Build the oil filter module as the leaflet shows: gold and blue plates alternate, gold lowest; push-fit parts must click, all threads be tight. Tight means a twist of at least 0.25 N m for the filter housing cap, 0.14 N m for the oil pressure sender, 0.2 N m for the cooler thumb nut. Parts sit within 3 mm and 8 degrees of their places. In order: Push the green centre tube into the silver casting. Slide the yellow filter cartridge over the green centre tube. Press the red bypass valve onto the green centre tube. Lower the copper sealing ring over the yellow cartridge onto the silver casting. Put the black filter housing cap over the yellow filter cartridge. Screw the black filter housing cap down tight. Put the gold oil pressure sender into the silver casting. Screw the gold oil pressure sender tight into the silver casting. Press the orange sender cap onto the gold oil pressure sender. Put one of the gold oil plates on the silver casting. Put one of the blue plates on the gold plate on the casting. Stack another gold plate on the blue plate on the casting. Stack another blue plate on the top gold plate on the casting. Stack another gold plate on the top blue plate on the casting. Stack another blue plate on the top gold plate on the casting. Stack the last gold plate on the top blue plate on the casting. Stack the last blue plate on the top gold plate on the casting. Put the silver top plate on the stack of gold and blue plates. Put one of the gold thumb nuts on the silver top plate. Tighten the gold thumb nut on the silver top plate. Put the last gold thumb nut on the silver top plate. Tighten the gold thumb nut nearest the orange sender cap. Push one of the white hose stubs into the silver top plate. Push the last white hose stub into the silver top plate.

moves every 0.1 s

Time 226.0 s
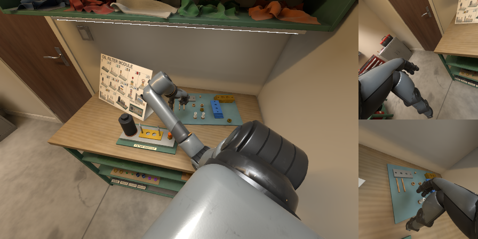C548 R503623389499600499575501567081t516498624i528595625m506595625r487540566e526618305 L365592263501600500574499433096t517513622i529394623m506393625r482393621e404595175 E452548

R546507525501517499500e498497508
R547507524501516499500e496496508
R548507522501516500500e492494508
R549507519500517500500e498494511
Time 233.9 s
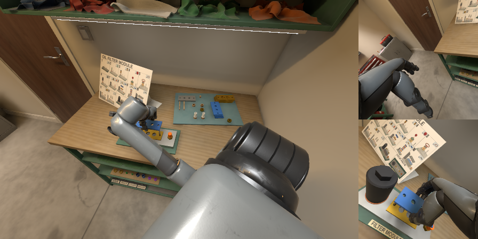C548 R464624356500600500516500599048t517515623i527579625m506579624r486543557e520622284 L365592263501600500574499433096t517513622i529394623m506393625r482393621e404595175 E452548

R499501498
R499501500
R499500501
R500500501
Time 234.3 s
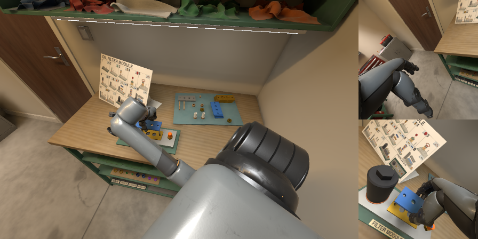C548 R464624356500600500516500599048t517515623i527579625m506579624r486543557e520622284 L365592263501600500574499433096t517513622i529394623m506393625r482393621e404595175 E452548

hold
R501501500
hold
R500501499
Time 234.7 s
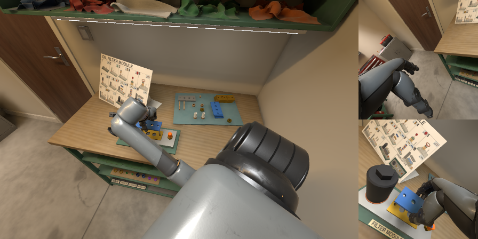C548 R464625356500600500516500599048t517515623i527579625m506579624r486543557e520622284 L365592263501600500574499433096t517513622i529394623m506393625r482393621e404595175 E452548

hold
R500500500
hold
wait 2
R500506500
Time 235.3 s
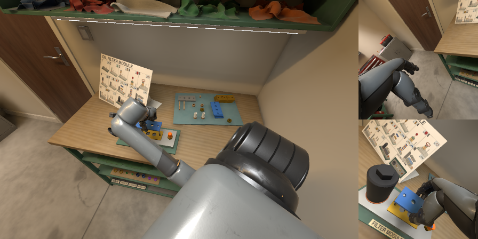C548 R464625356500600500516500599048t517515623i527579625m506579624r486543557e521622284 L365592263501600500574499433096t517513622i529394623m506393625r482393621e404595175 E452548

R501514500e509502498
R501521500e516502501
R500525500e520502504
R500528500e521502506
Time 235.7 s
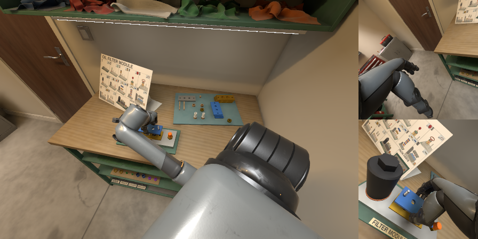C548 R464634356500600500516500599048t517515623i527579625m506579624r486543557e526623284 L365592263501600500574499433096t517513622i529394623m506393625r482393621e404595175 E452548

R500527500e521501507
R501519500e516500507
R501510500e510499506
R500504500e505500504
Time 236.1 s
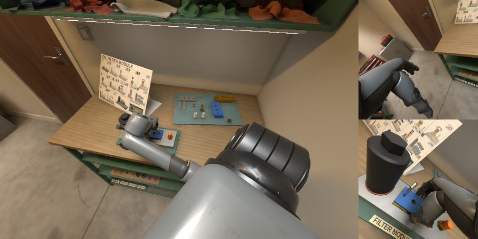C548 R464642356500600500516500599048t517515623i527579625m506579624r486543557e533623287 L365592263501600500574499433096t517513622i529394623m506393625r482393621e404595175 E452548

R500501500
hold
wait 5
R500500501t500512498i500494499m500494499
Rt501500500i500499500m500499500e503499505
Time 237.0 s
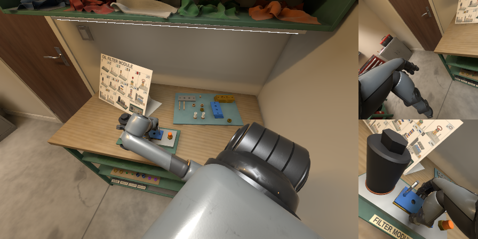C548 R464643356500600500516500599049t517514623i527579625m506579624r486543557e534623288 L365592263501600500574499433096t517513622i529394623m506393625r482393621e404595176 E452548

Rt500499500i500501500m500501500
R500499500t500499500i500502500m500502500
Rt500499500i500503500m500503500
Rt500499500i500503500m500503500
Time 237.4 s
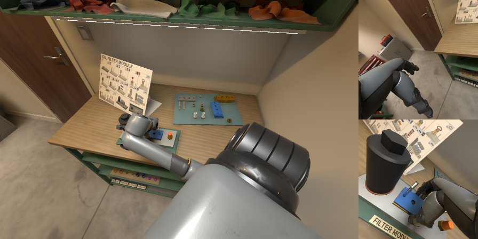C548 R464642356500600500516500599054t517511623i527582625m506582624r486543557e534623289 L365592263501600500574499433096t517513622i529394623m506393625r482393621e404595175 E452548

Rt500492500i501508500m500508500r500498504
Rt500488500i501512500m500513500r500498506
Rt500489500i501510500r500498507
Rr500499505
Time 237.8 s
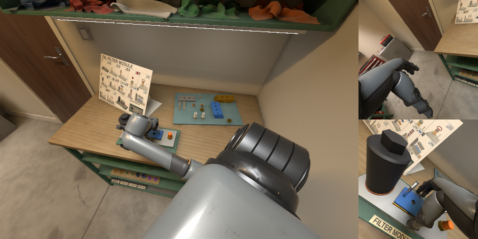C548 R464642356500600500516500599078t517500623i528594625m506594624r487541563e534623289 L365592263501600500574499433096t517513622i529394623m506393625r482393621e404595175 E452548

Rr500499504
hold
R500497500e503499506
R501490500e503498510
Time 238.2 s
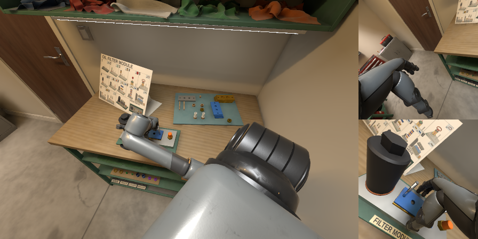C548 R464641356500600500516500599080t517498623i528595625m506595624r487540566e535623290 L365592263501600500574499433096t517513622i529394623m506393625r482393621e404595176 E452548

R502478501e498498511
R503465502500499500500e492497511
R509457506e492496514
R519456513500499499500e495496515
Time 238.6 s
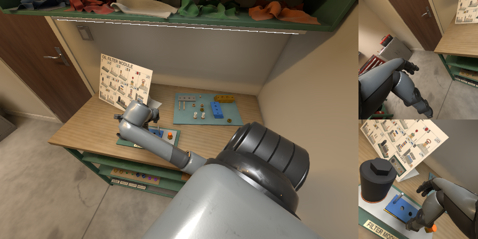C548 R467626358500600500515500599080t517498623i528595625m506595624r487540566e533622295 L365592263501600500574499433096t517513622i529394623m506393625r482393621e405595176 E452548

R530465520500498499500e501497510
R539479527500498500500
R545493530500498500500
R546501531
